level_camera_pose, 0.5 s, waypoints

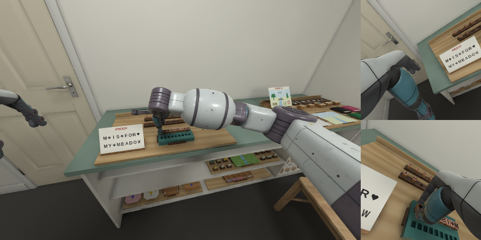R -107 380 532, -1 100 9, -11 -9 99, 5, tips 22 40 153, 24 75 155, 9 55 78. L -444 207 263, 0 100 0, 27 0 -96, 119, tips 22 14 152, 30 -130 154, 6 -130 154. Base. Head -16 31. Camera 1252, 0 52 85, 100 0 0
R473595383499600509489491599005t500500500i500500500m500500500 L389552316500600500527500404119t500500500i500500500m500500500 B500500500 E500500

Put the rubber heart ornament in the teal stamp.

R473597383499600508488492599000t501509497i502490497 E501500
